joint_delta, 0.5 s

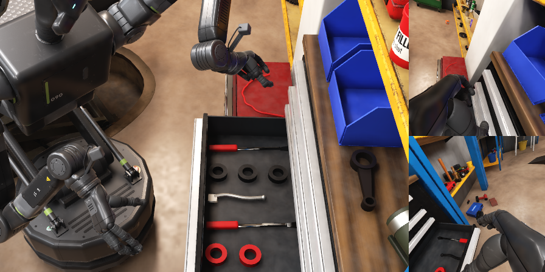R joints 43 18 -29 134 1 -95 101, 557 -98 755, 51 61 -60, 71 -70 -10, 96, tips 15 -12 123, 21 106 124, 4 106 125, -13 107 122, -28 104 102. L joints -10 135 27 126 -99 98 37, 490 415 860, 67 44 -60, 67 -70 25, 37, tips 16 -9 118, 16 -78 110, 6 -44 74, -10 -40 66, -21 -39 60. Torso joints 84. Camera 1092 -391 1740, -48 45 -75, 68 73 0

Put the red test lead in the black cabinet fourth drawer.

R500500500501500500500500 L422363553395682359584477t502481488i501511498m500500500r500500500l500500501
